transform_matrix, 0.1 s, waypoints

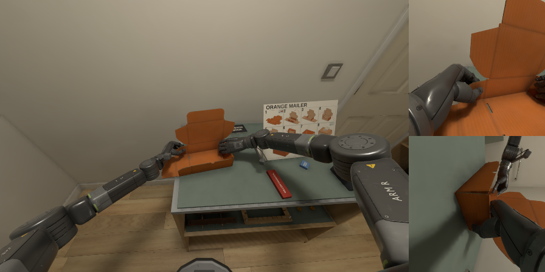R 639 -129 842, 66 22 -72, -32 95 -1, 22, tips 16 44 123, 22 87 128, 4 74 125, -13 79 122, -28 82 110. L 623 115 854, 45 -67 -59, -89 -26 -38, 0, tips 19 -44 122, 22 -56 126, 4 -51 125, -12 -46 122, -27 -47 108. Base. Head 0 38. Camera 97 0 1397, 76 0 -65, 0 -100 0
right matrix: -0.679 -0.316 0.663 0.639 -0.230 0.949 0.217 -0.129 -0.697 -0.005 -0.717 0.842; gripper: 0.022; thumb: 0.016 0.044 0.123; index: 0.022 0.087 0.128; middle: 0.004 0.074 0.125; ring: -0.013 0.079 0.122; little: -0.028 0.082 0.110
left matrix: -0.103 -0.887 0.451 0.623 -0.691 -0.262 -0.674 0.115 0.715 -0.381 -0.586 0.854; gripper: 0.000; thumb: 0.019 -0.044 0.122; index: 0.022 -0.056 0.126; middle: 0.004 -0.051 0.125; ring: -0.012 -0.046 0.122; little: -0.027 -0.047 0.108
base: 0.000 0.000 0.000
head: -0.002 0.664

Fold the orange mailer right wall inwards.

right matrix: -0.681 -0.312 0.662 0.635 -0.221 0.950 0.221 -0.124 -0.698 0.004 -0.716 0.842; gripper: 0.003; thumb: 0.021 0.079 0.103; index: 0.020 0.076 0.128; middle: 0.004 0.063 0.123; ring: -0.012 0.082 0.122; little: -0.028 0.084 0.109
left matrix: -0.097 -0.890 0.446 0.622 -0.693 -0.261 -0.672 0.113 0.714 -0.375 -0.592 0.850; thumb: 0.014 -0.070 0.108; index: 0.019 -0.029 0.113; middle: 0.004 -0.044 0.121; ring: -0.012 -0.044 0.121; little: -0.028 -0.048 0.109
base: 0.000 0.000 -0.001
head: -0.016 0.660
